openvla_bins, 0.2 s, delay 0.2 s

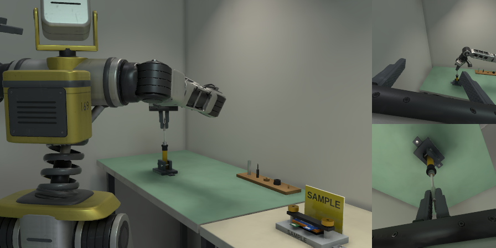R -86 4 1555, 0 88 48, -100 0 0, 8. L -564 -315 1257, 66 -1 76, 69 42 -59, 110. Base. Camera 1188, 0 -99 -12

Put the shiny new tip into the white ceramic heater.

128 134 129 128 128 128 0 128 128 128 128 128 128 255 128 128 128
